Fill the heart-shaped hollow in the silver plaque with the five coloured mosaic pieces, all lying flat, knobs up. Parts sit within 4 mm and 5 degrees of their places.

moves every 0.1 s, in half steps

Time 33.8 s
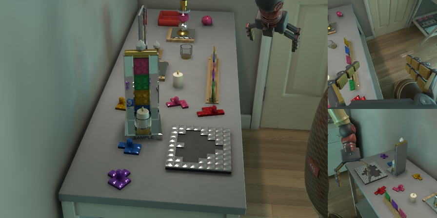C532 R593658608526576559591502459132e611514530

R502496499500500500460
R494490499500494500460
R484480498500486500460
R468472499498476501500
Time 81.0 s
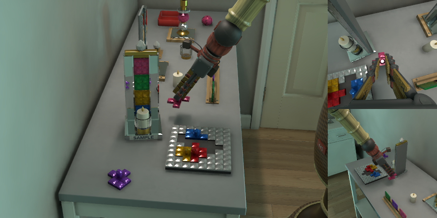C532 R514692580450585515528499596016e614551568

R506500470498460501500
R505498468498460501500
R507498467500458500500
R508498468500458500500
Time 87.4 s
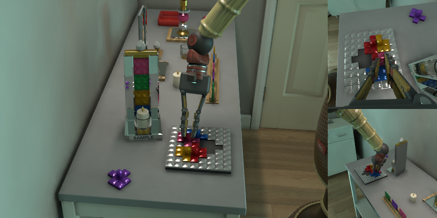C532 R520703543488586450402498521016e596564573

R501500502
R501500502
hold
hold
R501500502502502499511
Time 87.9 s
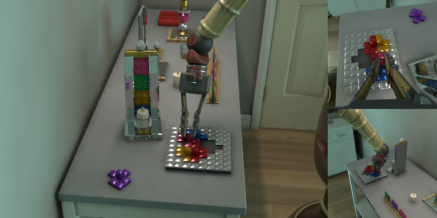C532 R520704543488585450402498521016e596564574

hold
hold
hold
hold
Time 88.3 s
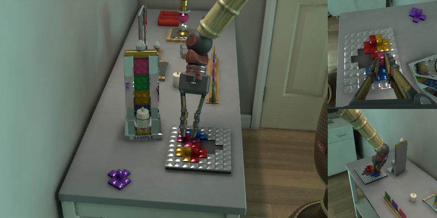C532 R520704543488586450402499521021e596564574

hold
hold
hold
R503482501
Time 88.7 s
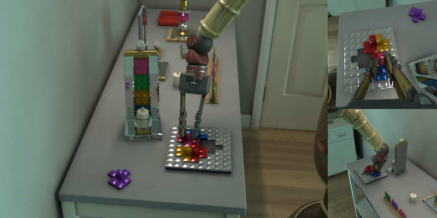C532 R520704543488586450402499522027e596564573

R503456501
R495440492499500503533
R482446476
R463464455499500498500
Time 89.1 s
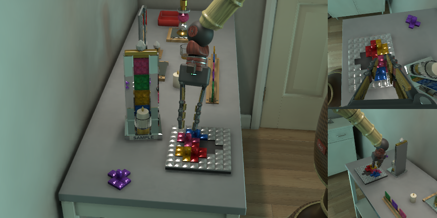C532 R519695541487586450402498522028e600560572

R442478433499502498500
R425490422
R415494421498504501500
R410496427
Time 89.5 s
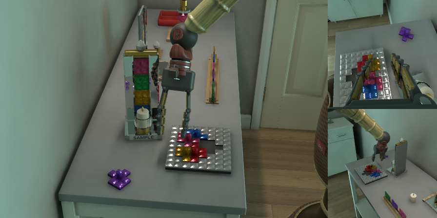C532 R504692527488586450403499523059e594566565

R407496434498504501500
R405496438498504501500
R403494439497504502500
R406500440497504502500
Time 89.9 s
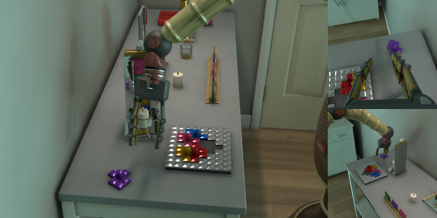C532 R485692513487586450403500525060e584579558

R412506442497504502500
R428512451
R451514465497502502500
R474512481
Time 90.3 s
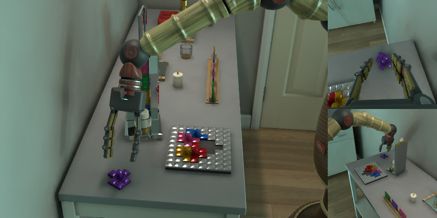C532 R470695503487585449404501526060e576595553

hold
hold
hold
hold
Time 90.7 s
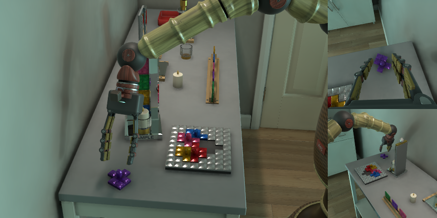C532 R469696502486585449404500527060e575597553

hold
hold
hold
R502496503
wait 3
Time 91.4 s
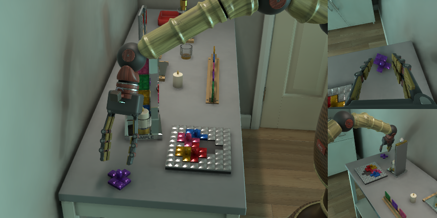C532 R468696502486585449404500527060e575597553

R504516502500498500474
R505534504
R505546504500498500500
R502536503
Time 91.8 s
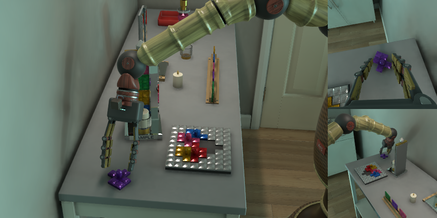C532 R468703502487585448403500525060e574600553

R504522502
R504512502500500500460
R504504502500500500460
R503500501500500500460
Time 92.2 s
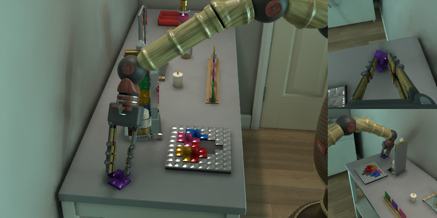C532 R469706502487585448403500525032e573603553

R501498502500500500464
hold
hold
R504470502
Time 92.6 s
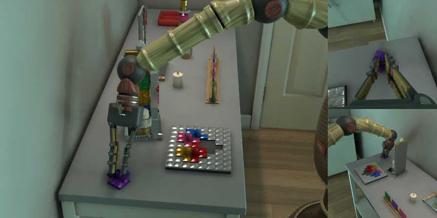C532 R469706502487585449403500525017e573603552

R504444502
R505438504498508501500
R510458505498518501500
R517468508497530502500
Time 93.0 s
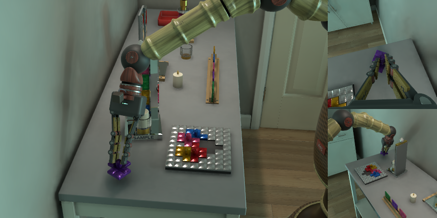C532 R470697503482584449406500533016e576595553

R524464511497536502500
R533464514495540503500
R537472517495540503500
R540482517495540503500
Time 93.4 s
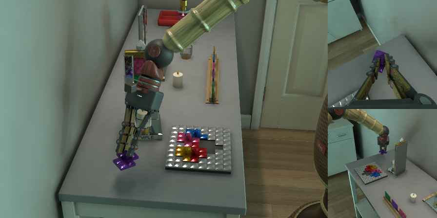C532 R476691505466582453419499558016e585578553

R541488519495540503500
R543494518495540503500
R541492519495540503500
R542494520498540501500
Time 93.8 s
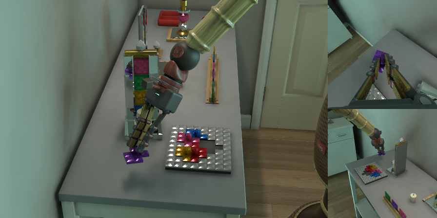C532 R484690509452579462438500579016e594568552

R543496522500540500500
R545498521500540500500
R544498519500542500500
R545498518502542499500
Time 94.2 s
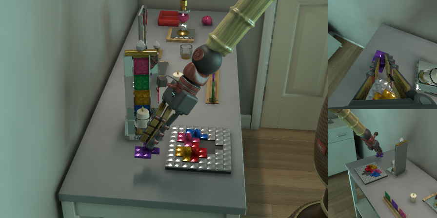C532 R492690513443579477464500593016e602561549

R545500521502540499500
R545502521502540499500
R543502522501540497500
R545502521501542497500
